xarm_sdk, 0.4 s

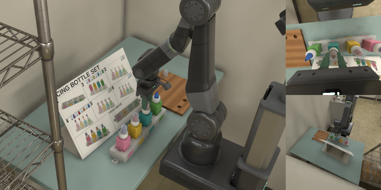R 337 -56 147, 0 0 -100, 2 100 0, 25. Base. Camera -210 1024 1242, 35 -67 -65, -86 -51 6
arm.set_servo_cartesian([337.4, -56.4, 147.4, -180.0, 0.1, 178.8])
arm.set_gripper_position(190)
base.move(0.0, 0.0, 0.0)

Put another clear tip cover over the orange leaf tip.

arm.set_servo_cartesian([337.8, -56.4, 149.1, -180.0, 0.1, 178.8])
arm.set_gripper_position(445)
base.move(-0.2, 0.1, 0.0)
